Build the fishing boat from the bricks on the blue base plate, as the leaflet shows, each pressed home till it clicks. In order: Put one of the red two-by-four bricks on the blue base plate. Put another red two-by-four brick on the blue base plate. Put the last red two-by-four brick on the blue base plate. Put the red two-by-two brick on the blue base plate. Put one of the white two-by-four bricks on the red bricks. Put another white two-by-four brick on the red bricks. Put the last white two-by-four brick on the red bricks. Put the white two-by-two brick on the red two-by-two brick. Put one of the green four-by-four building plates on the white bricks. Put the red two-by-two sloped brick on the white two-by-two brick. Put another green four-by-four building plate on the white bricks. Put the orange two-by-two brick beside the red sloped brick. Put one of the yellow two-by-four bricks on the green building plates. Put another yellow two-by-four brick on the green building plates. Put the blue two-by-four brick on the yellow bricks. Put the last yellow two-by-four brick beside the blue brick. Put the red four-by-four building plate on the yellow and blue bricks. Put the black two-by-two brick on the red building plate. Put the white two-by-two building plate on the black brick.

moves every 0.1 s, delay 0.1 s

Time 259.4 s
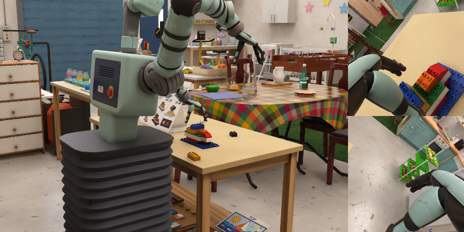C512 R569534644500600500599500515080t513490603i518589604m503590605e509483575 L527612741503600496405502468080t513511603i518411604m504410605e444582779

L493497474500519500500
L493499474500518501500
L493499474500518500500
L493500474500519500500
L493502474500519500500
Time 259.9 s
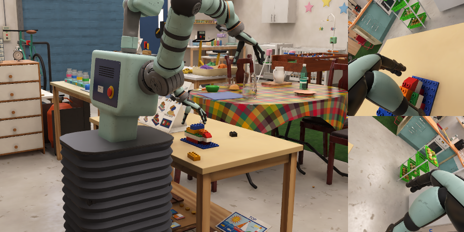C512 R569534644500600500599500515080t513490603i518589604m503590605e509483575 L524611729502600497400502500080t513511603i518411604m504410605e445582779

L494505475500519500500
L494507476500518500500
L495508476500518500500
L496508475500519500500
L497509476501519500500
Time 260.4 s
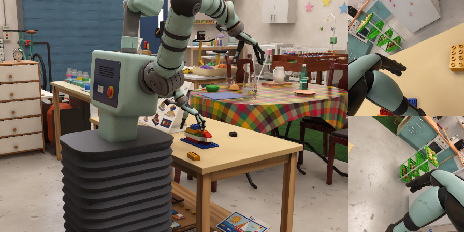C512 R569534644500600500599500515080t513490603i518589604m503590605e509483575 L520616713500600497408501539080t513511603i518411604m504410605e448584777

L498510476501518500500
L499510476500518500500
L500510477500519500500
L500511477500519500500
L500511476500518500500
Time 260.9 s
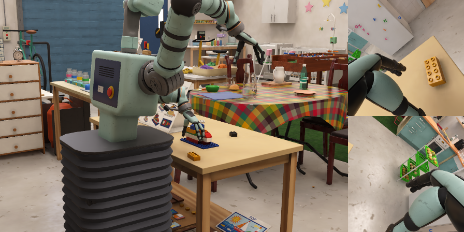C512 R569534644500600500599500515080t513490603i518589604m503590605e509483575 L520622700499600499428500569080t513511603i518411604m504410605e456586772

L501510477500518499500
L501511477500518499500
L501512478500518499500
L500511481500516499500
L499507489500510500500
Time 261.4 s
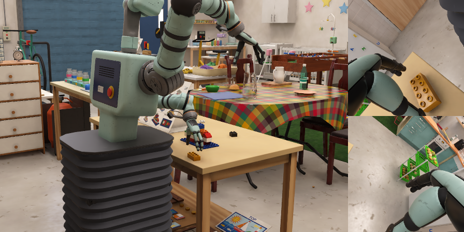C512 R569534644500600500599500515080t513490603i518589604m503590605e509483575 L521629688500600500456500590080t513511603i518411604m504410605e465588765

hold
hold
hold
hold
L500502501500499500500t500497501i500503501m500504501
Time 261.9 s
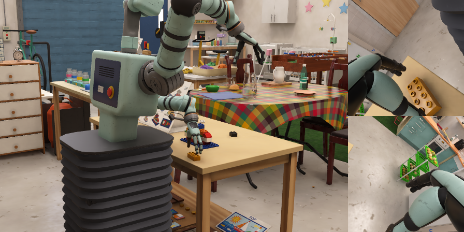C512 R569534644500600500599500515080t513490603i518589604m503590605e509483575 L521631686500600500461500592080t513511603i518411604m504410605e467589763

L501506501501498500500t500495501i500505501m500506500
L500508501
L499509500t500495501i500505500m500505500
L499509500t500494500i500505500m500506500
L499507500i500505500m500506500
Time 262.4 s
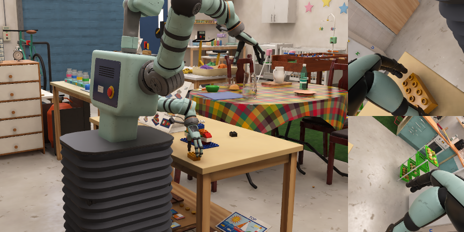C512 R569534644500600500599500515080t513490603i518589604m503590605e509483575 L522635686500600500460500591075t513505604i518418605m504417605e466591762

L499505500t500495500i500505500m500505500
L499503501t500495500i500505500m500505500
L499501501t500495500i500505500m500505500
L499500500t500495500i500505500m500505500
L499500500i500502500m500501500
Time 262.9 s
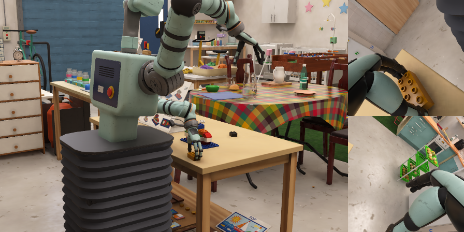C512 R569534644500600500599500515080t513490603i518589604m503590605e509483575 L522638686500600500460500591061t513498604i518425605m504425605e465592762

L499498500t500489500i500506500m500503500
L499487501500499500500t501481500i500511500m500505500
L499474502500496499500t501479499i500513500m500507500
L500470508500490499500t501479498i499514499m500509499e498491510
L501472514500484500500
L501475519499482500500
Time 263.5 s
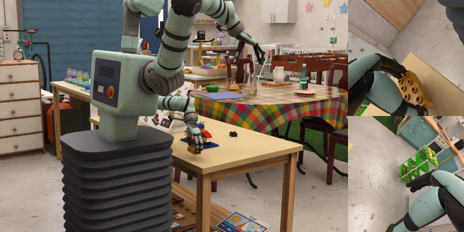C512 R569534644500600500599500515080t513490603i518589604m503590605e509483575 L522629688501600501453500588058t513496605i518426605m504425605e466589764

L501478522500482500500t501479499
L502480524500482500500
L502481525500481500500
L501483525500481500500
L501484526500481500500
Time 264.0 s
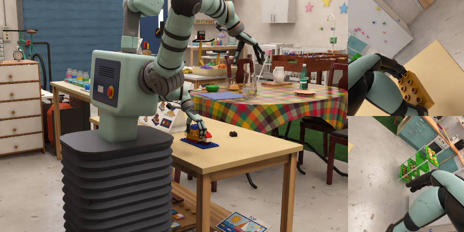C512 R569534644500600500599500515080t513490603i518589604m503590605e509483575 L524617700500600500425500566058t513497604i517426605m504426605e460584772

L501486528500481500500
L500488528500482500500
L499490529500482500500
L499492529501482500500
L499493529501481500500
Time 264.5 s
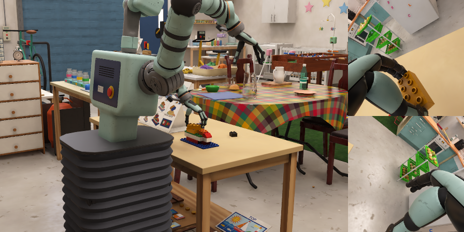C512 R569534644500600500599500515080t513490603i518589604m503590605e509483575 L524611716500600500406501535058t513497605i517426605m504426605e453579778

L499493530500481500500e487497506
L499494530500481500500
L498495530501482500500
L498496530501482500500
L499496530500481500500
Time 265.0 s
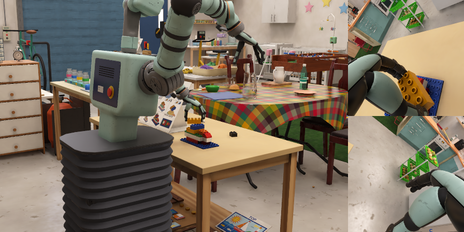C512 R569534644500600500599500515080t513490603i518589604m503590605e509483575 L524608732500600500400500500058t513497605i517426605m504426605e446576782

L499497530500481500500
L499498530501482500500
L499499530501482500500
L499501529500481500500
L499506526500482500500
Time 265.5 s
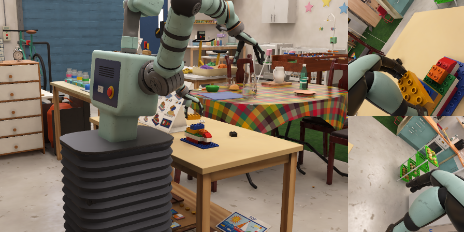C512 R569534644500600500599500515080t513490603i518589604m503590605e509483575 L524607750500600500406500465058t513497605i517426605m504426605e441573784

L499510521501484500500
L499506511501490500500
L499501503
hold
Lt500478499i500513500
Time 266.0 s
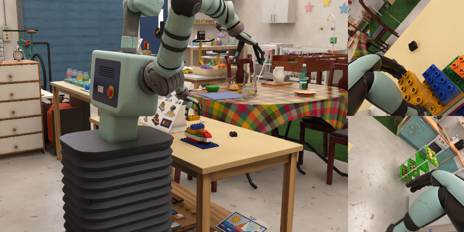C512 R569534644500600500599500515080t513490603i518589604m503590605e509483575 L524611759500600500417500444058t513497605i517426605m504426605e440574784

L500499499
L501503499501501500500
L502507498501502501500
L501509498
L500509499
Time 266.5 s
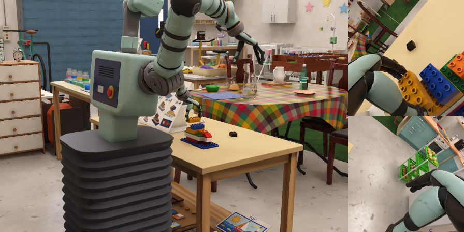C512 R569534644500600500599500515080t513490603i518589604m503590605e509483575 L525613758499600501416500446058t512497605i518426605m504426605e441575784

L500509499
L500508499
L500506499
L500503498
hold
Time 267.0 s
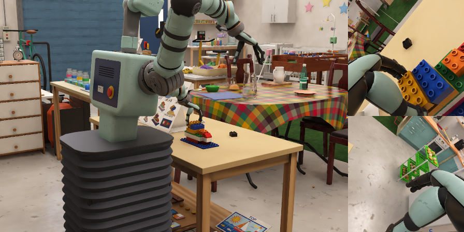C512 R569534644500600500599500515080t513490603i518589604m503590605e509483575 L525618758499600501416500446058t512497605i518426605m504426605e441578782

L499499499
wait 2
L499499500500499499500
L499500500
L499501500499499499500
L499502500
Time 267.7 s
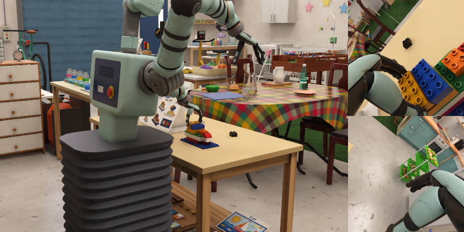C512 R569534644500600500599500515080t513490603i518589604m503590605e509483575 L525619758500600501417500445058t512497605i518426605m504426605e440579782

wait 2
Lt502478498m500507499
hold
Lt503474497i500516499m500509499
L500503499t504461492i500524496m500514498
L500506499t504459491i499526496m500515498
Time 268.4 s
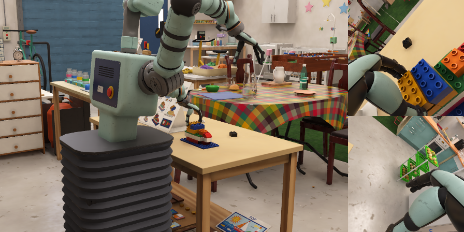C512 R569534644500600500599500515080t513490603i518589604m503590605e509483575 L525619758500600500417500444058t512497604i518426605m504426605e440579782

L499508500t504458490i499527496
L499511500
L499515500500500501500
L499515500
L499515500
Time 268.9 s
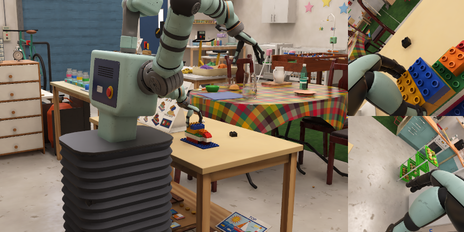C512 R569534643500600500599500515080t513490603i518589604m503590605e509483575 L525621758501600501417501444057t512496604i517427605m503426605e440580781

hold
hold
L499508501t502478498i500514499m500508499
L499504501t500501500i500501500m500501500
L499501501i500499500m500499500
L499498500t500501500i500498500m500498500
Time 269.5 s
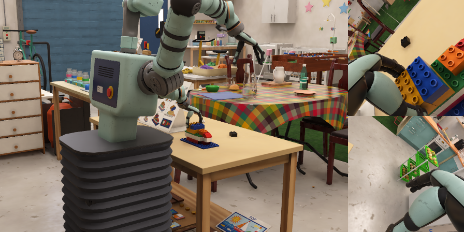C512 R569534644500600500599500515080t513490603i518589604m503590605e509483575 L525622758500600500417500444060t512498604i517426605m503426605e440581781

L498495500t500501500i500498500m500498500
L498494499t500501500i500497500m500497500
Lt500507500i500492500m500492500
L499496499t501507500i500491500m500491500
Lt501505500i500494500m500494500
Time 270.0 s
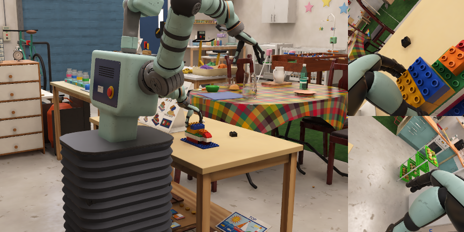C512 R569534644500600500599500515080t513490603i518589604m503590605e509483575 L525621758500600500417500444072t512504604i517419605m503419605e440580781

L500496500t501501500
L499492500
L499487500
L499481499
L499478499
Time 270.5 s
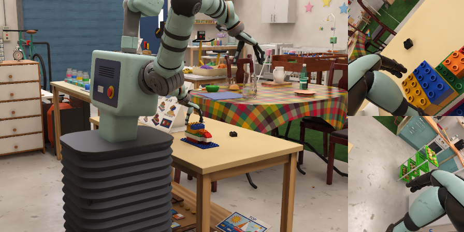C512 R569534644500600500599500515080t513490603i518589604m503590605e509483575 L525616758500600500417500444078t513506604i517415605m503416605e440578782

L499485499
hold
L499499500
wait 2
Li500499500m500505500
Lt500502500i498498500m500525494
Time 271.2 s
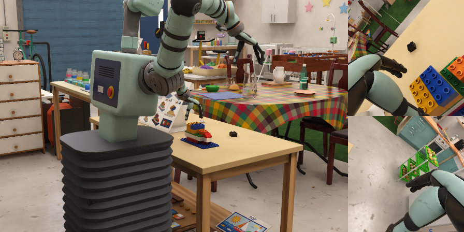C512 R569534644500600500599500515080t513490603i518589604m503590605e509483575 L525612758500600500417500444078t513506604i517415605m503416605e441576783

Lt500503499i496497499m501543476
Lt500504499i496497499m502540462
hold
hold
Lm500502494
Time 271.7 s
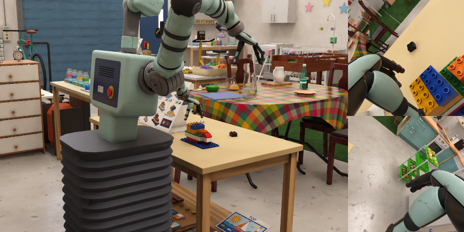C512 R569534644500600500599500515080t513490603i518589604m503590605e509483575 L525612758500600500417500444061t513511603i513411604m505463568e441576783

Lm500500495
L498497501500499500500t500496501i500502501
L494488505500496500500t500495502i500505502
L489478512500492500500t500481504i500519504m500500498
L480475521500487500500t500498501i500501500m500501500
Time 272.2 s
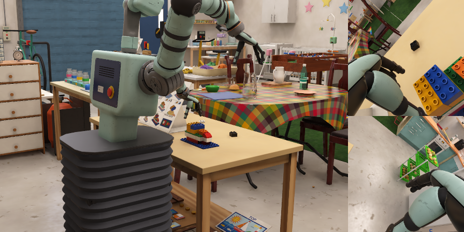C512 R569534644500600500599500515080t513490603i518589604m503590605e509483575 L524610759500600500418500442057t513508604i513413605m505463562e441574784

L472477529500483500500t500503499m500500501
L469479533500482500500m500500501
L467482535501482500500t500504499i500497499
L466485536501482500500
L466487535500481501500
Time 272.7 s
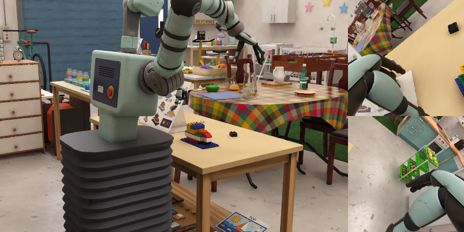C512 R569534644500600500599500515080t513490603i518589604m503590605e509483575 L508598777501600500442501419055t513507604i513415605m505464563e428562789

L465490535500481501500
L464494534500482500500
L462499533500482500500
L461503532500482501500
L461507531500482501500
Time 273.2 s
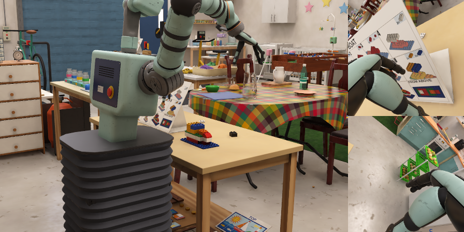C512 R569534644500600500599500515080t513490603i518589604m503590605e509483575 L490595794501600500470500405055t513507604i513415605m505464563e410548789

L461511528501482501500
L462516526501482501500
L462518525500482500500
L462519525500481500500
L462519525501481500500
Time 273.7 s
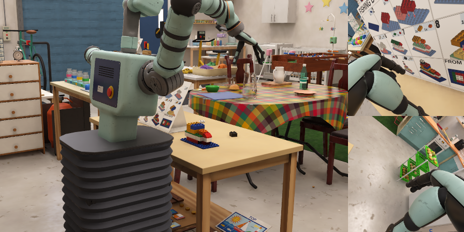C512 R569534644500600500599500515080t513490603i518589604m503590605e509483575 L467604811501600500508499400055t513507604i513415605m505464563e398537784

L462519525501482501500
L462519524500482501500
L462518525500482500500
L462518525500482500500
L462518526501482500500
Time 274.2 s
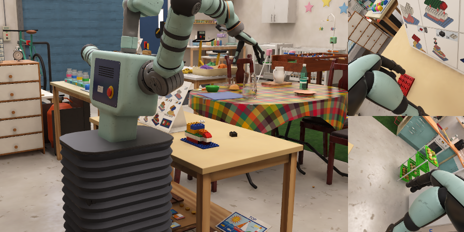C512 R569534644500600500599500515080t513490603i518589604m503590605e509483575 L446615826501600499542499409055t513507604i513415605m505464563e394535782

L463518526501482500500
L464519525500483501500
L466519524500483501500
L471518520501485500500
L479516514501489500500
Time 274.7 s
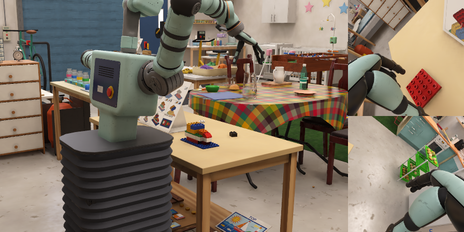C512 R569534644500600500599500515080t513490603i518589604m503590605e509483575 L426627840500600499570499428055t513507604i513415605m505464563e394542783

L489509506501494500500
hold
L500498499
hold
L500499499
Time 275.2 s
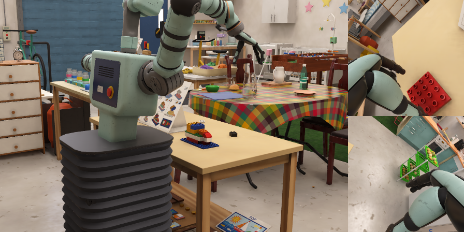C512 R569534644500600500599500515080t513490603i518589604m503590605e509483575 L422631843501600500575500434055t513507604i513415605m505464563e394546783

L501505499500501501500
L502511500
L502514500
L500514499
L499511499
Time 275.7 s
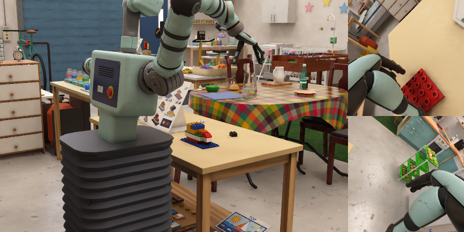C512 R569534644500600500599500515080t513490603i518589604m503590605e509483575 L422636844500600500575500433055t513507604i513415605m505464563e395551783

L499507498
L500503498
L500501499
hold
hold
Lt500497500i499504501
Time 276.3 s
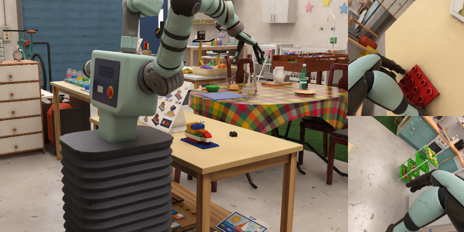C512 R569534644500600500599500515080t513490603i518589604m503590605e509483575 L422640843500600500575500433055t512507604i513415605m505464563e396555783

Lt500493502i500510502m500500499
L500500499t501478503i501524502m500500498
Lt501465501i502536499m500500497
Lt501468499i502533497m500500497
Lt501476499i502524498m500500497
Lt501482500i501518499m500500497
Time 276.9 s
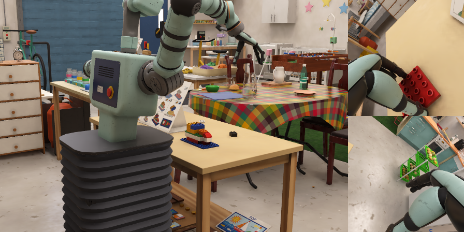C512 R569534644500600500599500515080t513490603i518589604m503590605e509483575 L422639843500600501575501433039t512497606i512427607m505463559e396555783

Lt501483500i501517499
Lt501485500i501515499m500500497
hold
Lt501483500i501516499m500500498
L499502499t501481499i501518499m500500498
L499500499
L499496499m500499498
L499484499500501500500
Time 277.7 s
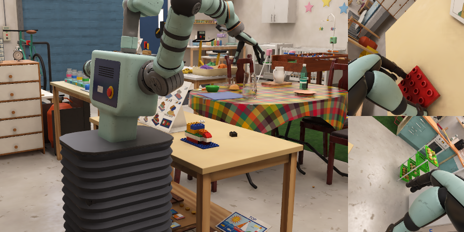C512 R569534644500600500599500515080t513490603i518589604m503590605e509483575 L422639843500600500575500433039t512497606i512427606m505463554e396554783

L501470499500503500500
L510460499500508500500
L521456500500513500500
L530458501499515500500
L536463503499516500500
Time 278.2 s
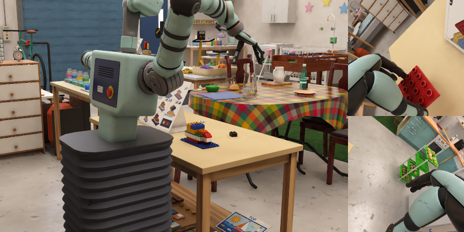C512 R569534644500600500599500515080t513490603i518589604m503590605e509483575 L427624844500600501566501425040t512497606i512427606m505462553e394542783

L534472502500514500500
L527481501500511500500
L515490499
hold
hold
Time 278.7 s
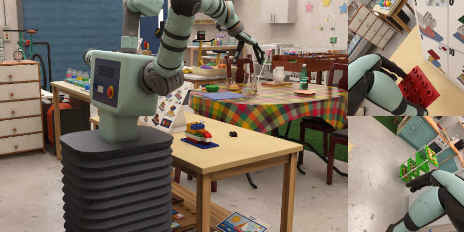C512 R569534644500600500599500515080t513490603i518589604m503590605e509483575 L443611845499600500548500412040t512497606i512427606m505462553e397540784

hold
hold
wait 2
L501498499
hold
hold
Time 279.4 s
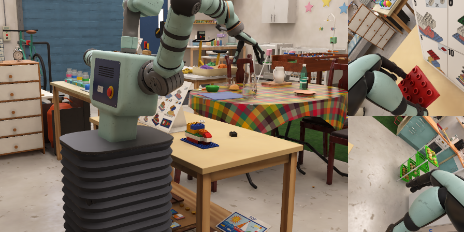C512 R569534644500600500599500515080t513490603i518589604m503590605e509483575 L443611845499600500548500412040t512497606i512427606m505462553e397540784

hold
B499499502
B498494508
L499498498 B495488516
L500496496501501500500 B492481524
B490474533
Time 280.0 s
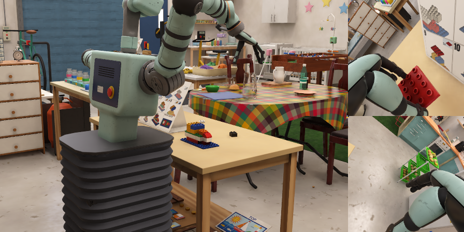C512 R569533645500600499599500516080t513490603i518589604m503590605e511484574 L440612844500600499550500413040t512497606i512427606m505462553e394540780

B488469541
B486463548
B484457555
B482453561
Lt500481499i502519498 B481449566
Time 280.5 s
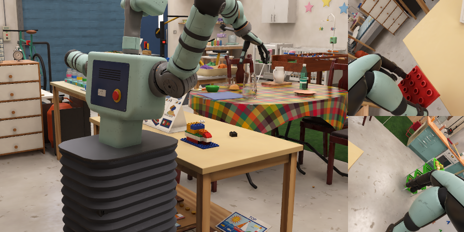C512 R575534646500600500594500533080t513490603i518589604m503590605e530484566 L413611819500600500563500423040t512497606i512427606m505462553e379540750

B481445571
B480442575
B479440577
B478438579
B478437581
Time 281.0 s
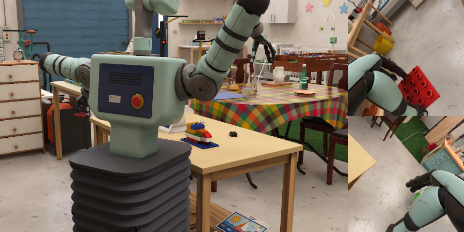C512 R584534650500600500582500558080t513490603i518589604m503590605e562483561 L380611771500600500582500443040t512497605i513427606m505462553e367540696

B478437581
B478438580
B479439578
B480442575
B480444572
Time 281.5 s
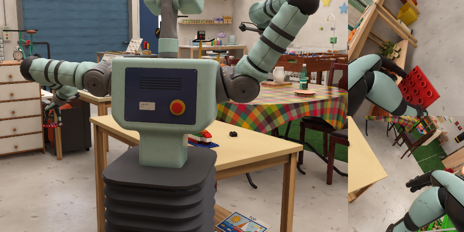C512 R591534655500600500562500578080t513490603i518589604m503590605e597483566 L362611716500600500595500468040t512497605i513427606m505462553e371540635

B481447568
B482452563
B484457557
B486461550
B487467543
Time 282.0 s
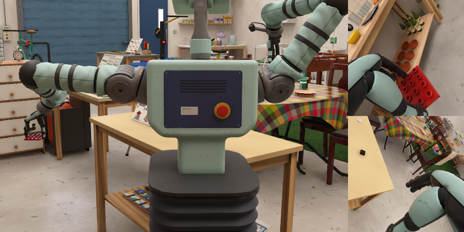C512 R596534663500600500540500592080t513490603i518589604m503590605e624483578 L359611662499600500600501494040t512497605i513427606m505462553e388540588

Lt502480500i501517499 B489473535
B492479527
B494485519
B497492510
hold
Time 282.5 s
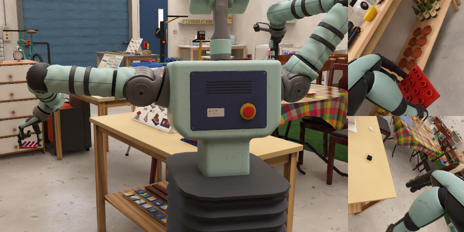C512 R599534668500600500526500597080t513490603i518589604m503590605e637483586 L364611633499600500600501508040t512497605i513427606m505462553e401540566

hold
hold
hold
hold
hold
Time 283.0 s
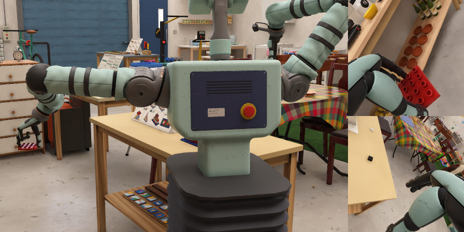C512 R597534669500600500526500597080t513490603i518589604m503590605e637483586 L363611632500600500600500509040t512497606i513427606m505462553e401540565

hold
hold
hold
B500498501
B501494502
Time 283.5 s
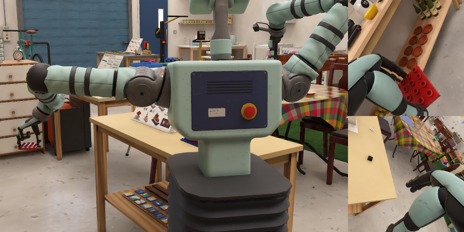C512 R598534669500600500526500597080t513490603i518589604m503590605e637483586 L364611632500600500600500509040t512497606i513427606m505462553e401540565

B502489503
B503484505
B504479506
B504475507
B505471509
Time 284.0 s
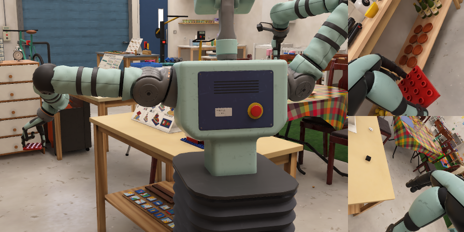C512 R603534672500600500524500597080t513490603i518589604m503590605e644484590 L369611632500600500599500510040t512497606i513427606m505462553e408540566

B506467511
B507462511
B507458512
B508455514
B509451515
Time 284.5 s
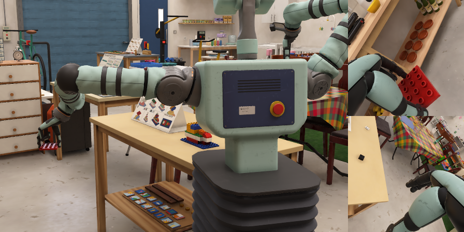C512 R616534681500600500520500598080t513490603i518589604m503590605e661483601 L385611632500600500599500514040t512497606i513427606m505462553e427540568

B510447516
B510444517
B511441518
B512439519
B512437519
